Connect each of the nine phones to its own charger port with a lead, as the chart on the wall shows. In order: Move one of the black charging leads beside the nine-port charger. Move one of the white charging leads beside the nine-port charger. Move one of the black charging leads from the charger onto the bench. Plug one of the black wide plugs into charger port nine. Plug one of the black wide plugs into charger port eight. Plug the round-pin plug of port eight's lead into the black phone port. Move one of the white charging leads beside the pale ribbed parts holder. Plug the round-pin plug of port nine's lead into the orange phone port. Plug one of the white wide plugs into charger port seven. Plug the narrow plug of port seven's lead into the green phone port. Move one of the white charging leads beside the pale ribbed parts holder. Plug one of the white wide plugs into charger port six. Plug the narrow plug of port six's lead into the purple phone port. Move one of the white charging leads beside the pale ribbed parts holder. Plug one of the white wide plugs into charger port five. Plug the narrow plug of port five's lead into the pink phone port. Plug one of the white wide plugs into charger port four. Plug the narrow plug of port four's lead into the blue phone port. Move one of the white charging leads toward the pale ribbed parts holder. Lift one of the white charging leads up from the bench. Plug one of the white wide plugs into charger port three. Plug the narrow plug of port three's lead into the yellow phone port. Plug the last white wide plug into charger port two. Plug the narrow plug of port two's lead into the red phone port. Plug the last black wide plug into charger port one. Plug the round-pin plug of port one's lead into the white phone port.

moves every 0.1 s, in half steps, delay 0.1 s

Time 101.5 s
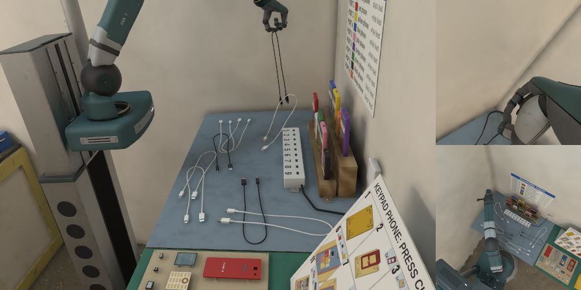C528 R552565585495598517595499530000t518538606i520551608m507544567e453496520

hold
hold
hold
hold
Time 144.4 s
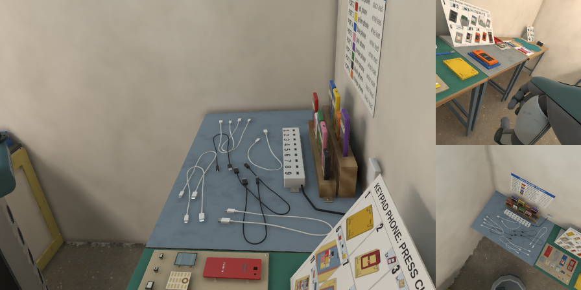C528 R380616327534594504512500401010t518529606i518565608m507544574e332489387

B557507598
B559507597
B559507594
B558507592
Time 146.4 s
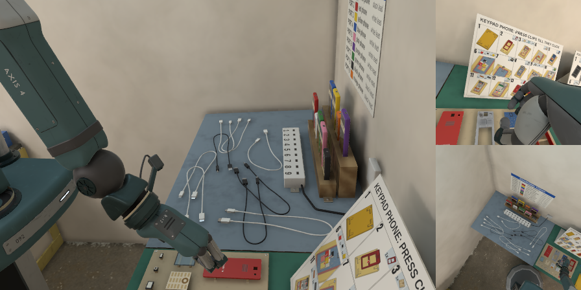C528 R486616361522594526576500435010t518529606i518565608m507544574e412489374

hold
hold
hold
hold
R499502528501494498500 B500500500
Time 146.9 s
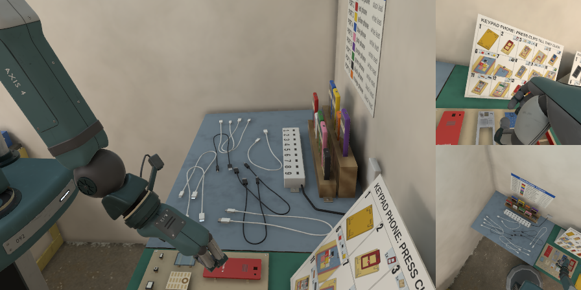C528 R486616362522594526576500435010t518529606i518565608m507544574e413489375

R501502561503486499500
R500504595503480499500
R500506617503474497500
R499506629505470498500
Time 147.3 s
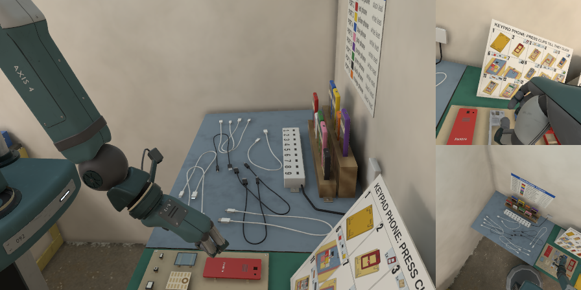C528 R486616372521594529581500442010t518529606i518565608m507544574e413489378

R500506636505470498500
R501506639506468496500
R501506641506468496500
R501506641507470499500
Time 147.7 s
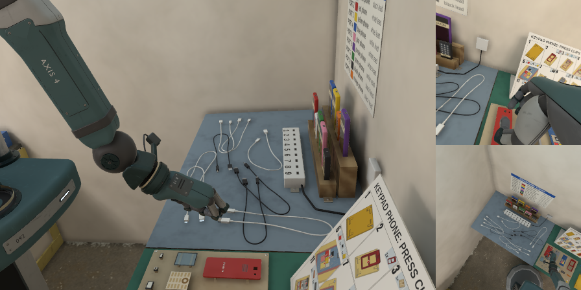C528 R486618398516592535592499460010t518529606i518565608m507544574e416490386

R498506642507470499500
R498506642507472499500
R498506642507472499500
R498506642506474500500
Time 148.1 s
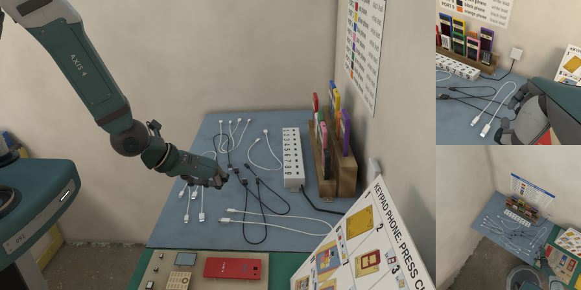C528 R486619422510591540598499478010t518529606i518565608m507544574e419492396

R496506641506476500500
R495506638506478500500
R497506633507480499500
R497504613506484500500
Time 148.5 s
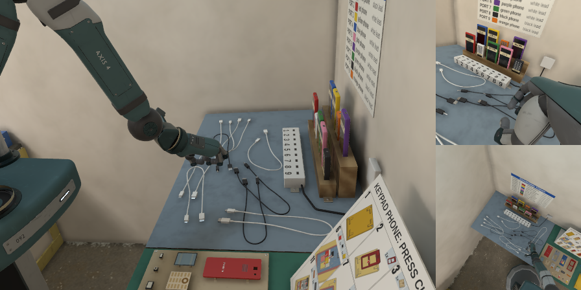C528 R485620453501589545600500498010t518529606i518565608m507544574e422496407

R497504587504488500500
R497500550
R498500521
R498500506502500501500
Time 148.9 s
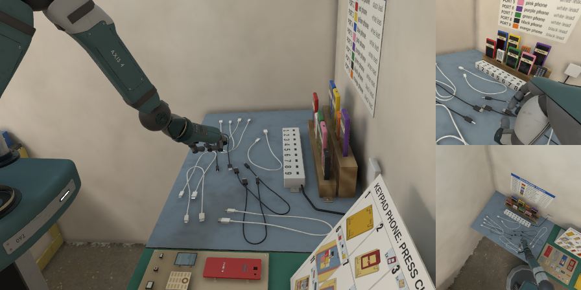C528 R485621471497588547600500507010t518529606i518565608m507544574e423500415

R497500501
B500500499
B498500491
B494500476
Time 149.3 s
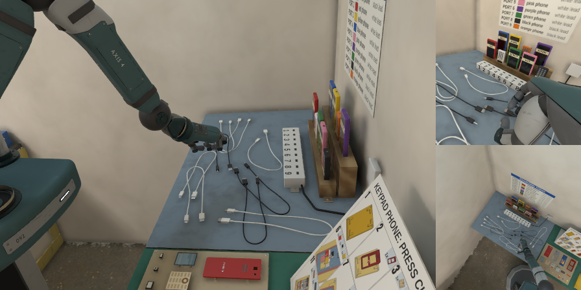C528 R485621471497588548600500507010t518529606i518565608m507544574e423500415

R501500498 B490500460
B487501447
R501500498 B485501437
R501500498500500500500 B484501431
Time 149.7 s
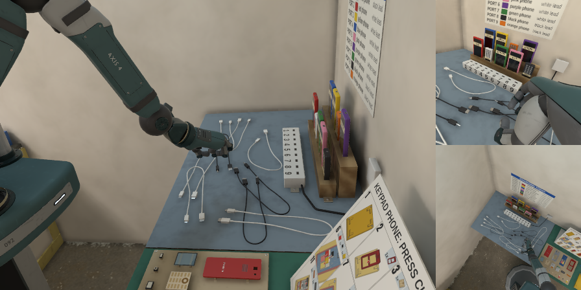C528 R490621459502588548600500496010t518529606i518565608m507544574e422500410

B484501430
R501498498 B484501432
B486501440
R500500500 B489501451
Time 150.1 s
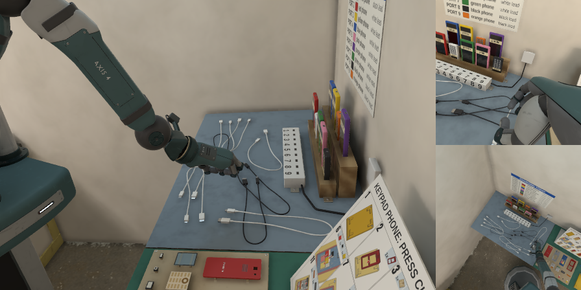C528 R495621435511588546597500476010t518529606i518565608m507544574e419500400

B493500466
B497500483
R499500502 B499500498
B500500510
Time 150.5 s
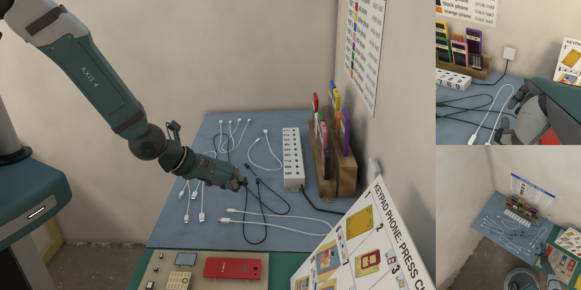C528 R496621423516588545594500466010t518529606i518565608m507544574e417500396

B500500521
B501500532
R499500502 B500500541
B500500550
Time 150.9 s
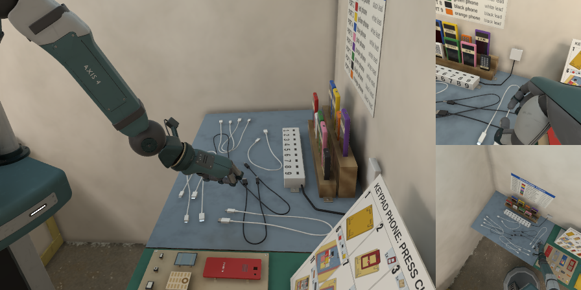C528 R494621430514588546596500472010t518529606i518565608m507544574e417500399

B500500559
B500500566
R500500500 B500500572
B500500577
